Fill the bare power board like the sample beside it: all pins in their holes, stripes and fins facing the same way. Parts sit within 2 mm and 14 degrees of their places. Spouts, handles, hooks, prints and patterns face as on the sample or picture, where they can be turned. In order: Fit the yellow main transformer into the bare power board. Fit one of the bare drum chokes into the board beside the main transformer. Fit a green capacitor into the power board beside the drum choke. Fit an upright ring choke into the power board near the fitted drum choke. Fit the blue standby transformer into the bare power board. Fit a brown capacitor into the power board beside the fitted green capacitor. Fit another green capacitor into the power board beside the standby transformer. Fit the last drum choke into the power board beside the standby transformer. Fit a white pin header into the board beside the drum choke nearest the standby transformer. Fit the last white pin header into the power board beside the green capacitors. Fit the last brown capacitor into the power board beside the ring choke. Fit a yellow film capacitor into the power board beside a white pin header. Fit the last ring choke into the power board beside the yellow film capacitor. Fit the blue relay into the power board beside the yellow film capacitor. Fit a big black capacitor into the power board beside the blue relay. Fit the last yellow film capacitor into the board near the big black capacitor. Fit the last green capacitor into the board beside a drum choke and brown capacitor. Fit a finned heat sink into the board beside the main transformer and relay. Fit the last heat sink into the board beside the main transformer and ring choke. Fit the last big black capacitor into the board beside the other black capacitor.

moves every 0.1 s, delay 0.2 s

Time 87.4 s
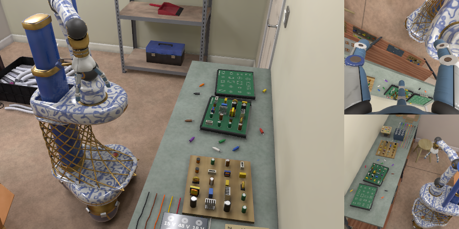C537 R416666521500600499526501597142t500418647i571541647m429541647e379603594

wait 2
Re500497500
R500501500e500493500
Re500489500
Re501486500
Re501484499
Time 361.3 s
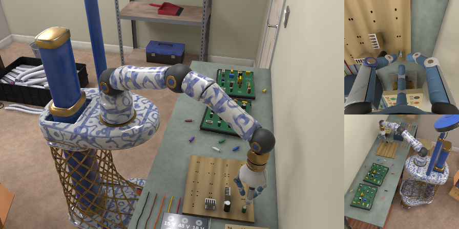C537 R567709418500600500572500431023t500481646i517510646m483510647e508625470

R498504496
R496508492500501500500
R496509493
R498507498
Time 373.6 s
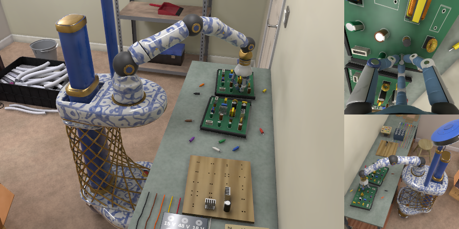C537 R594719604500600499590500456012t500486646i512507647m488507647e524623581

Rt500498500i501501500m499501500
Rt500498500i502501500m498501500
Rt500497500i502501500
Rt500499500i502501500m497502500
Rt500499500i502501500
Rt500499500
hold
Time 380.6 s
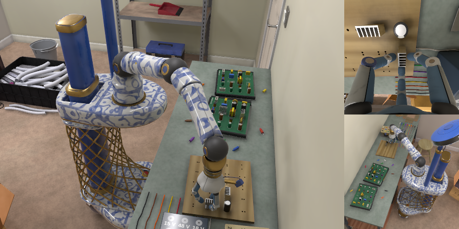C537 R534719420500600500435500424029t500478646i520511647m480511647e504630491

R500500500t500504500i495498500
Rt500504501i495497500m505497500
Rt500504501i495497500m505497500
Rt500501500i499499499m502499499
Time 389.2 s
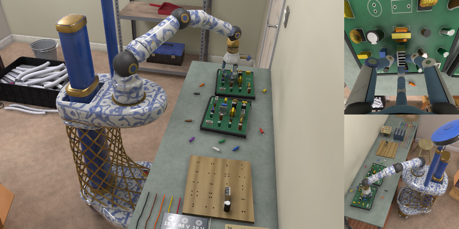C537 R584715630504600499433502426015t500483646i513507646m488506646e511624602

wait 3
R500502499
R500503499
R499505500
hold
R500500500i491489494m504498499
hold
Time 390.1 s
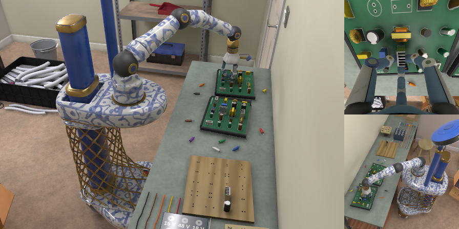C537 R584716631504600499433503426014t500483646i513507646m488506645e511624602

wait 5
R500500500
R500499500
R499498500500499500500t501510495i492490494
R498499500t501507497i494492496m502499499
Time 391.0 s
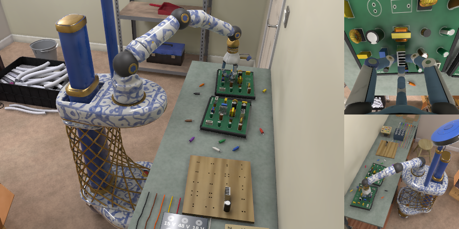C537 R584715630504600499433502426015t500483646i514508646m488506646e511624602

R498501500501499500500
R500503500t501508497i493492496
R500503499
R500504499
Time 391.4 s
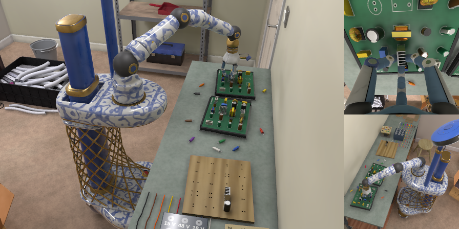C537 R584715631504600500434502425015t500483646i514508646m488506646e511623602

R500504500
R500504500
R500504500t501509496i492491495m503498499
R500499500i490490494m505498498
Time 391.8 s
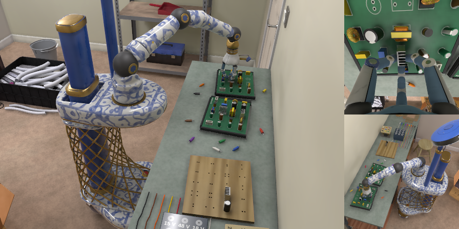C537 R584717631504600500434503425015t500483646i514508646m488507646e511624602

Rt501510496
hold
Rm504497498
hold
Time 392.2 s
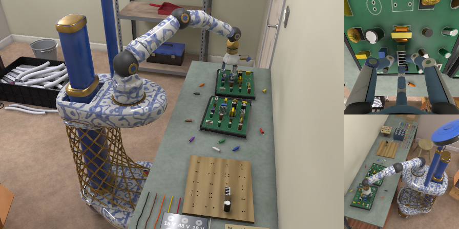C537 R584717631504600500434503425015t500483646i514508646m488507646e511624602

hold
Rt500505498i495494497m502499499
Rt500501500i499499500m501500500
Rt500499500i501500500m499501500
Rt500499500i501501500m499501500
Rt500498500i502501500m498501500
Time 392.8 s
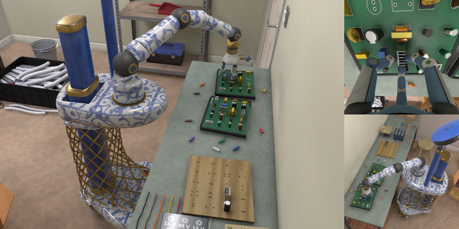C537 R584717631504600500434503425016t500483647i514509647m488507646e511624602

Rt500497500i502501500m497501500
Rt500497500i503501500m497502500
Rm496502500
Rm497502500
hold
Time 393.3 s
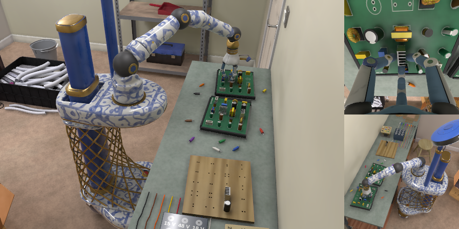C537 R584717631504600500434503425023t500479647i517510647m485508646e511624602

hold
Rm499501500
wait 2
R499496500
R499492499
R500485498
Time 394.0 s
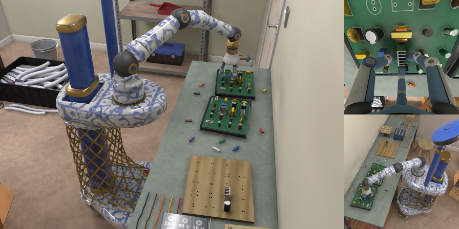C537 R584717631504600500434503425027t500478647i518511647m481511646e511624602

R500480495t500499500i501501500m499500500
R497480481500499500500
R494484465500497500500
R492489453500496500500
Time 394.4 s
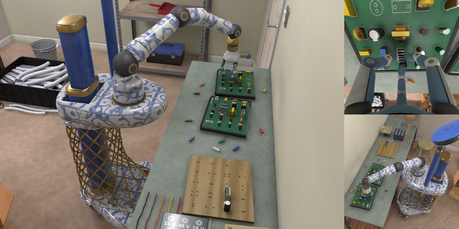C537 R584711630504600500434503425027t500478647i519511647m481511646e510621601

R491493446499496500500
R491496443499496501500
R491497443500495501500
R491498443500495501500
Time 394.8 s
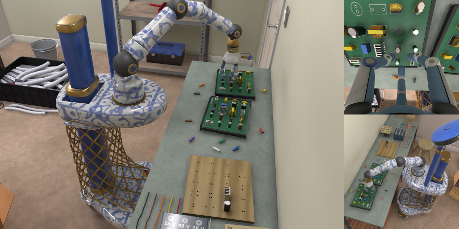C537 R581706612505600500438503422029t500478647i519511647m481511646e507608594

R491499443499496501500
R491500443499496501500
R491500443499496501500
R491499442500496500500
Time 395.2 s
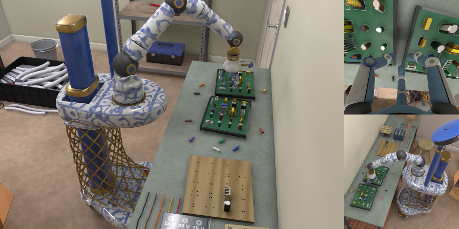C537 R577706588504600500443502418029t500478647i519512647m481511646e506599583

R491499443500496500500
R491499443499496501500
R492500444499496501500
R491500443500496501500
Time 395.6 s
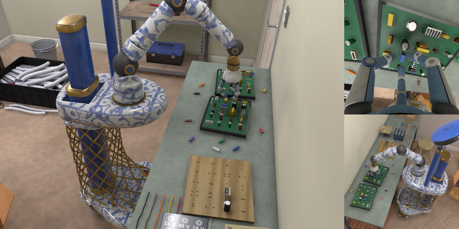C537 R573706564504600500448502415029t500478647i519512647m481511646e506594571

R491500442500496501500
R491499443499496500500
R491499443499496500500
R491499443500496500500
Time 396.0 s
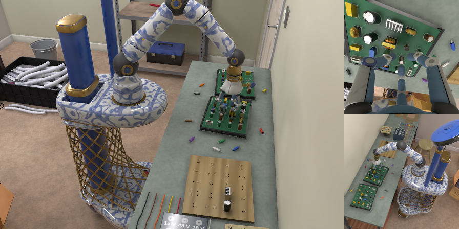C537 R569706540503600500453502412029t500478647i519512647m481511646e507593560

R491500443500496501500
R491500443500496500500
R491499443499496500500
R491499443499496500500
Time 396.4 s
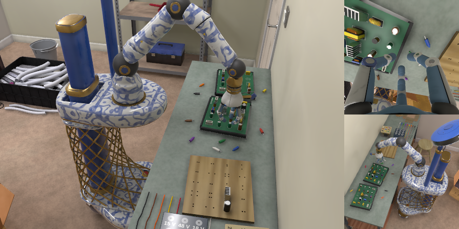C537 R566705516502600500458501409029t500478647i519512647m481511646e508593548

R491500443499496501500
R491500443500496500500
R491500443500496500500
R491499444500496500500
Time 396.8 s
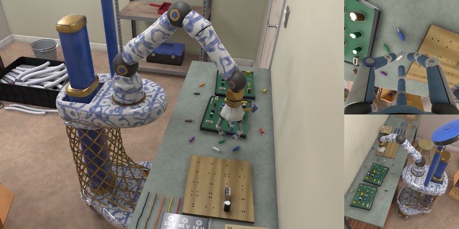C537 R562705492502600500464500407029t500478647i519512647m481511646e509596535

R492500444499496500500
R492500443499495500500
R491501442499495500500
R491502444500496500500
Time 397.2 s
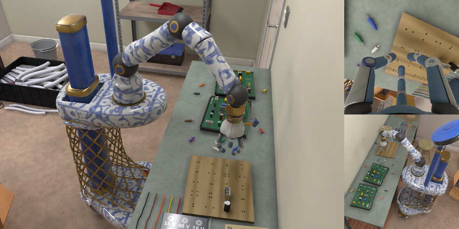C537 R558705468501600500470501405029t500478647i519512647m481511646e510603521

R492504448500496500500
R493506455499496500500
R494508462499496500500
R496511474499496500500
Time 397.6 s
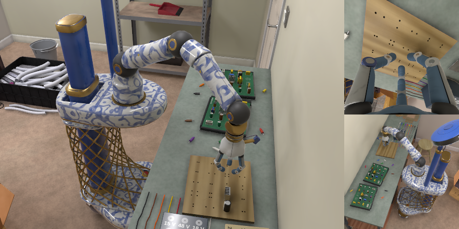C537 R554706445501600501476501403029t500478647i519512647m481511646e510614506

R498513484499496500500
R499510493499496500500
R500507498500496500500
hold
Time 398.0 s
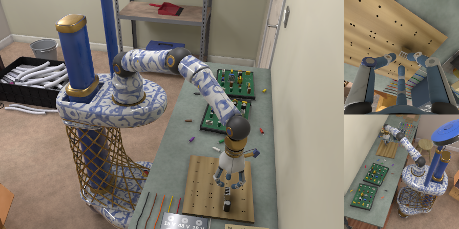C537 R553710434500600500481500402029t500478647i519512647m480511646e509624498

hold
R500500500
hold
hold
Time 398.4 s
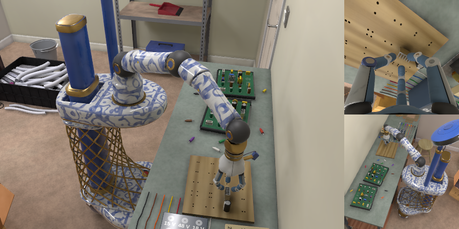C537 R552712432500600500485500401029t500478647i519512647m480511646e508626497

hold
R501503501
R503507501499501500500
R502509500
R501509500500501500500
R500509500
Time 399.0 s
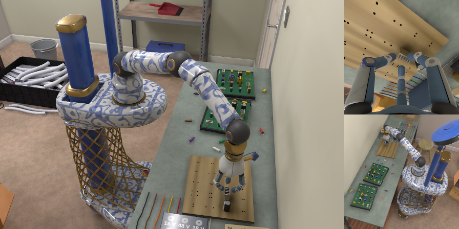C537 R553714433500600500485500401029t500478647i519512647m480511646e509626497

R500508500
R500506500
R500504500
R500502500
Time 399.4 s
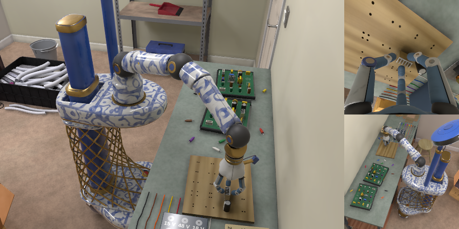C537 R553718433500600500484500401029t500478647i519512647m480511646e509629496

hold
Rt500503500i497498500m502499500
Rt500505500i495497500m504498500
Rt500505500m504498500
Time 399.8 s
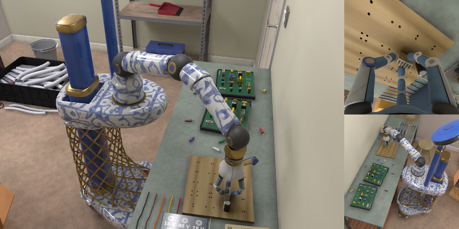C537 R553719432500600500484500401029t500478647i519512647m480511646e510629496

Rt500505500i495497500m504498500
Rt500505500i495497500m504498500
Rt500502499i497498498m502499499
Rt500504497i493496495m507496496
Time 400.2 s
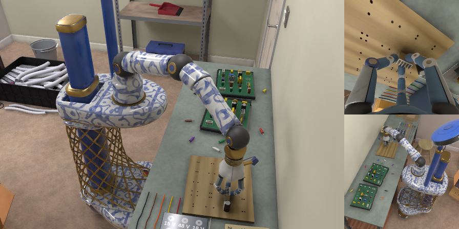C537 R553719432500600500484500401020t500482647i515509647m484509647e510629496

Rt500508496i488493493m512494494
Rt500509495i487493493m513493493
Rt500508496i488494494m512494494
hold
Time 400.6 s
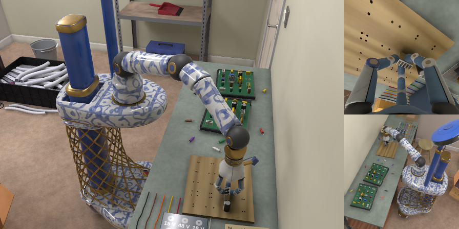C537 R553719432500600500484500401016t500485646i514508646m485508646e510629496

hold
R500497500
R500495500
R500490500
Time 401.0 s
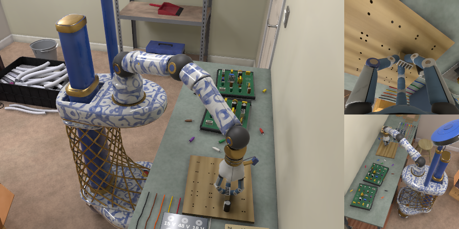C537 R553719432500600500484500401015t500486645i513508646m485508646e510629496

R500486500
R500481500
R500477500
R500476500t500507497m513495494
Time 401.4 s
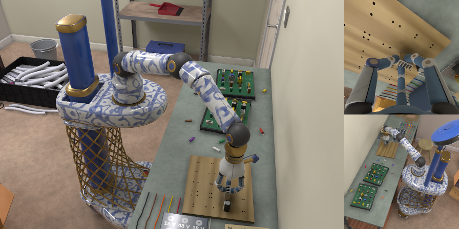C537 R553715432500600500484500401015t500486645i513508646m485508646e509627497

R500478500
R500487500
hold
hold
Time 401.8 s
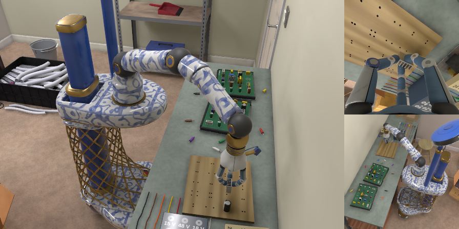C537 R553706432500600500484500401015t500485646i513508646m485508646e508623498

hold
B500501500
B500508500
Ri487495494m513495493 B500520500
R500499502 B500533499
